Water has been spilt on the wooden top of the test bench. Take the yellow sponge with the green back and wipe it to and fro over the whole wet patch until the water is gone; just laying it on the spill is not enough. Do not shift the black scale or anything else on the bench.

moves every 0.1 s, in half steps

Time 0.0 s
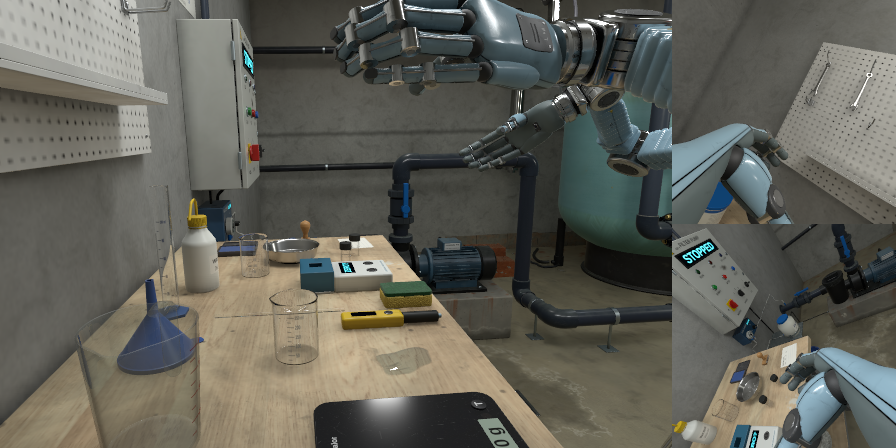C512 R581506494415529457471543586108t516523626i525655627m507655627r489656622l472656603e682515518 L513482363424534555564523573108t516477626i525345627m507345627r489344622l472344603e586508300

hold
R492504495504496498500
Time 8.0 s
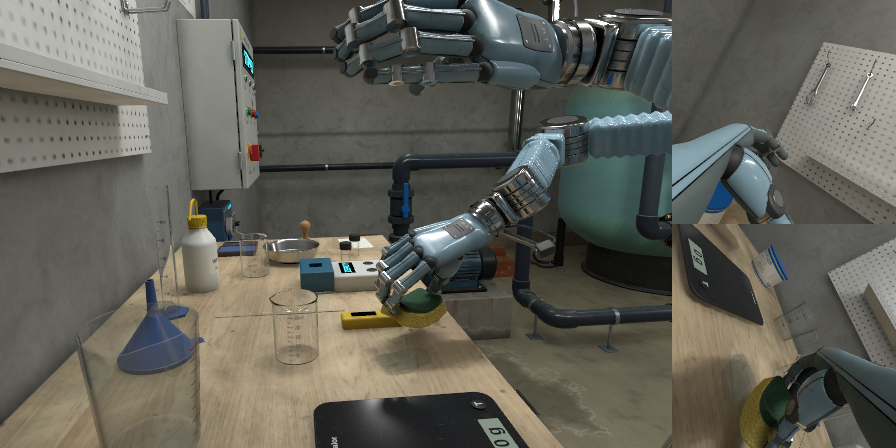C512 R529566414474590534416495446073t516542627i525632627m506632627r489626622l472628606e617506478 L513482363424534555564523573108t516477626i525345627m507345627r489344622l472344603e586508300

R499538454500484500500
R499552468t500499500
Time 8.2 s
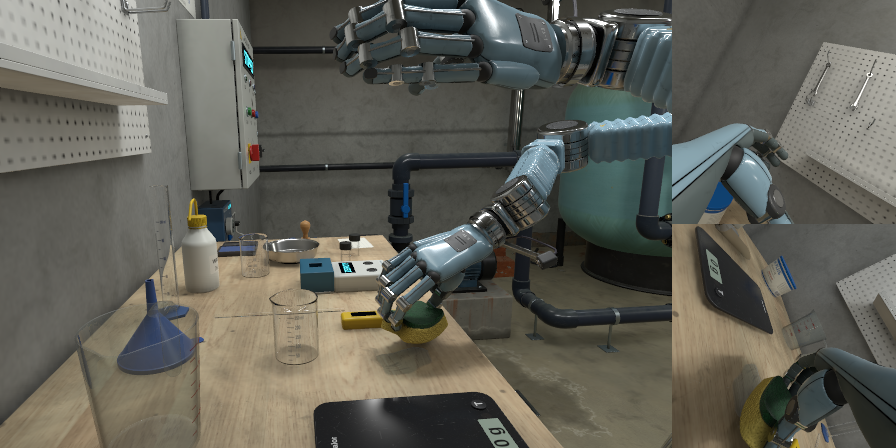C512 R529571409472590533418496442073t516542627i525632627m506632627r489626622l472628606e616508475 L513482363424534555564523573108t516477626i525345627m507345627r489344622l472344603e586508300

R500550482498500502500
R497536492
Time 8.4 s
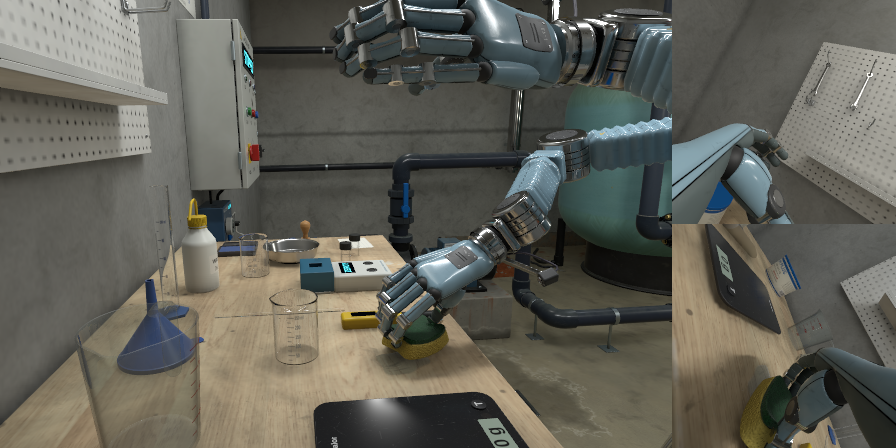C512 R529576407472590532418495443076t516540627i525632627m506632627r489626622l472628606e616513473 L513482363424534555564523573108t516477626i525345627m507345627r489344622l472344603e586508300

R483520488i500498500
R464508474
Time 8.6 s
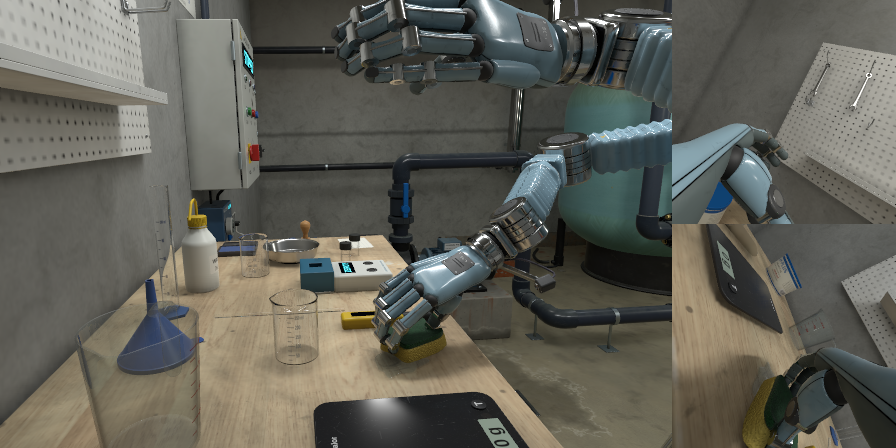C512 R526577406472590532418495443076t515539627i525632627m506632627r489626622l472628606e615514471 L513482363424534555564523573108t516477626i525345627m507345627r489344622l472344603e586508300

R448504463
R442504458
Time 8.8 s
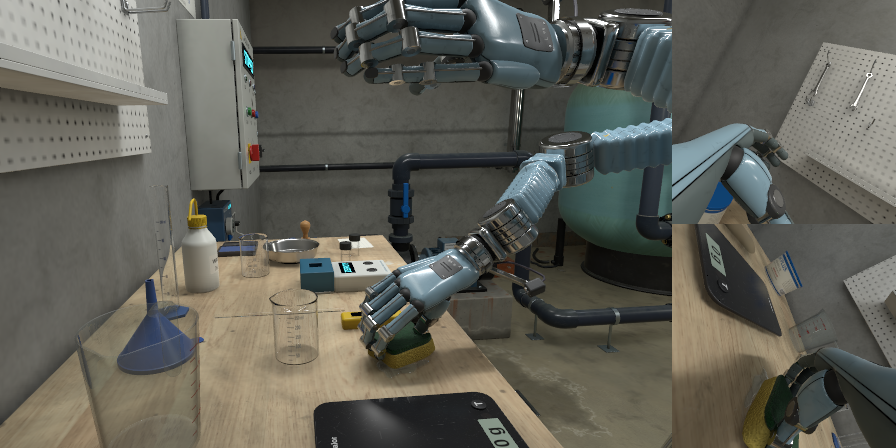C512 R520578402472590532418495443076t515539627i525632627m506632627r489626622l472628606e613514464 L513482363424534555564523574108t516477626i525345627m507345627r489344622l472344603e586508300

R446502462 L500500500
R459500470
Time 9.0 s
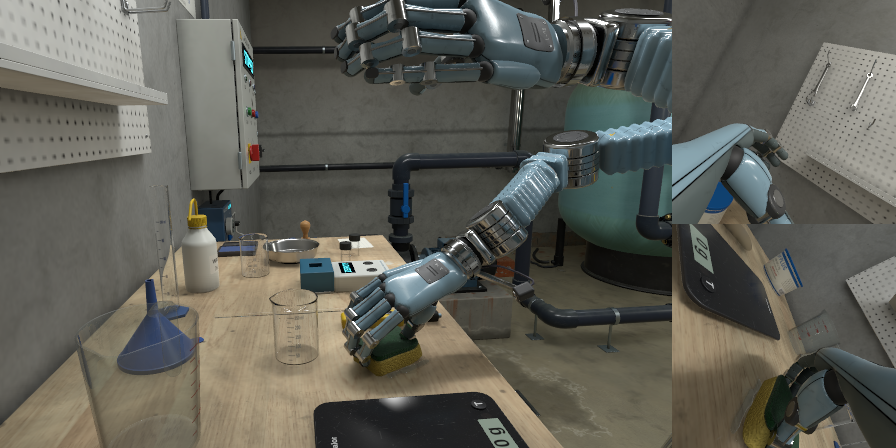C512 R515578398472590532418495443076t515539627i525631627m506632627r489626622l472628606e610513456 L513482363424534555564523574108t516477626i525345627m507345627r489344622l472344603e586508300

R495502489
R531502509
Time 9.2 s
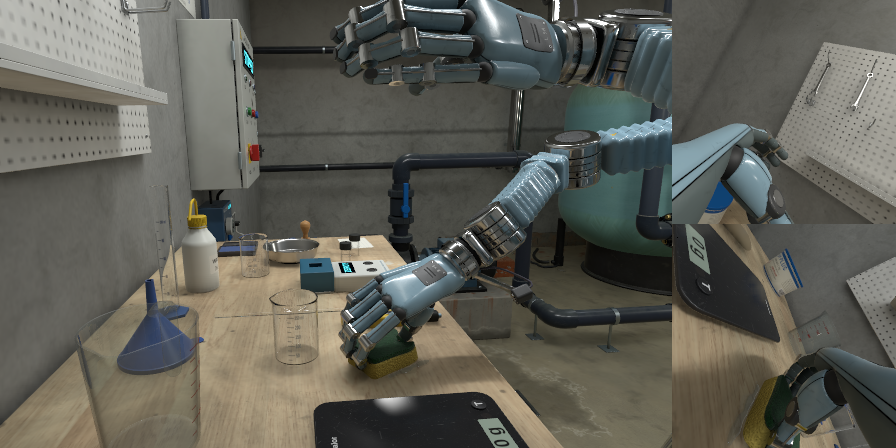C512 R516578397472590532418495442077t515539627i525632627m506632627r489626622l472628606e610513454 L512482362424534555564523574108t516477626i525345627m507345627r489344622l472344603e586508300

R558502524
R571500529
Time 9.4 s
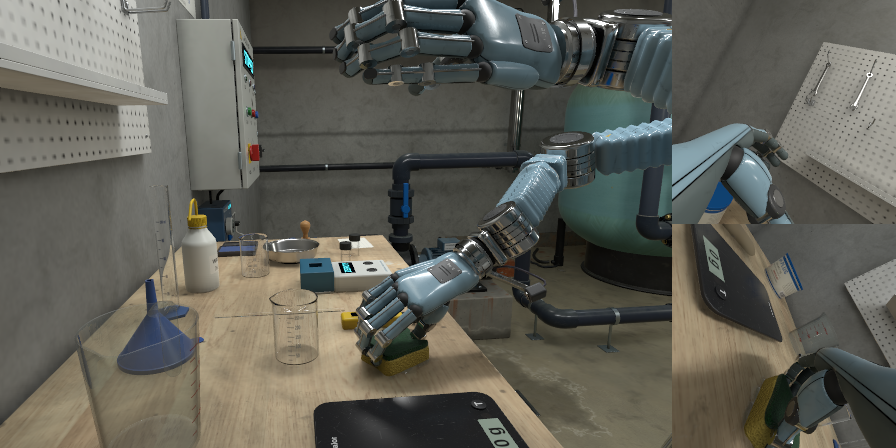C512 R522578400471590532418494442076t515539627i525632627m506632627r489626622l472628606e611514460 L513482363424534555564523573108t516477626i525345627m507345627r489344622l472344603e586508300

R568502527t501502500
R552502519e519510546
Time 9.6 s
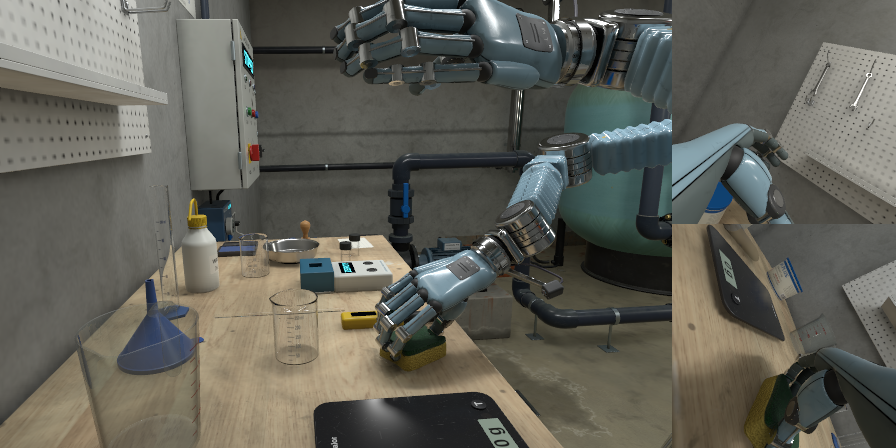C512 R529577402470590532418494442076t516540627i525632627m506632627r489626622l472628606e614515468 L513482363424534555564523573108t516477626i525345627m507345627r489344622l472344603e586508300

R516502498 L500500498
R483504472
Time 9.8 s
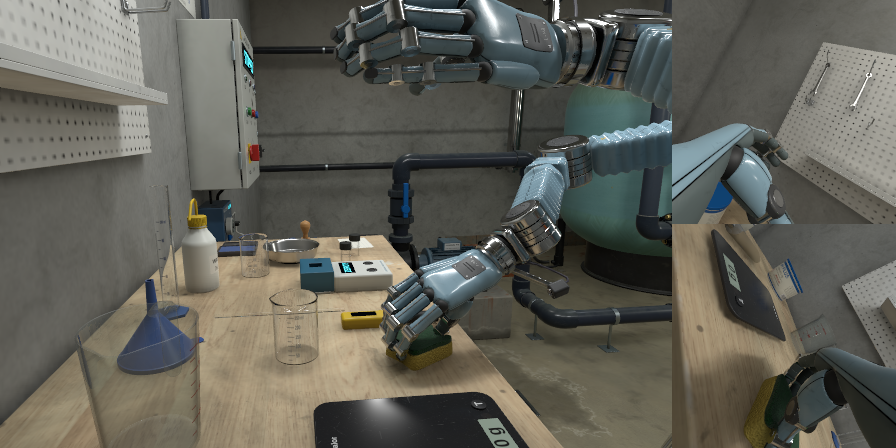C512 R529577401471590532418494443076t516540627i525632627m506632627r489626622l472628606e615516469 L513482363424534555564523573108t516477626i525345627m507345627r489344622l472344603e586508300

R463502452 L500500498
R454502443
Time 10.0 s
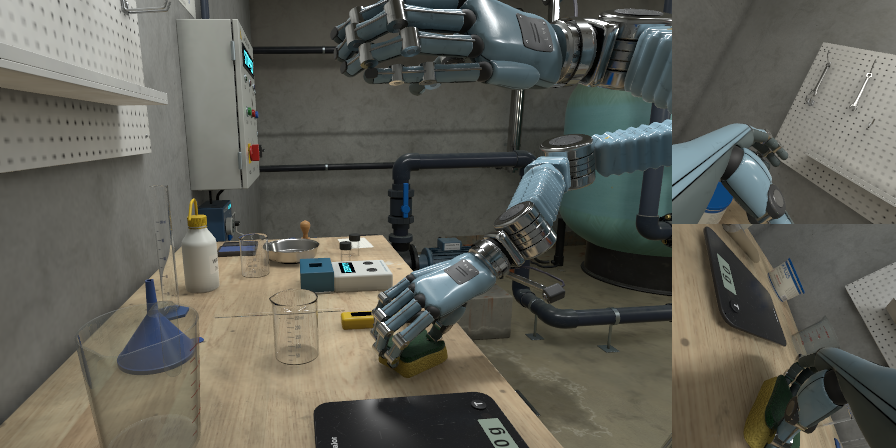C512 R525578396472590532418495443075t516540627i525632627m506632627r489626622l472628606e612515463 L513482363424534555564523573108t516477626i525345627m507345627r489344622l472344603e586508300

R455502447 L500500500
R466500458
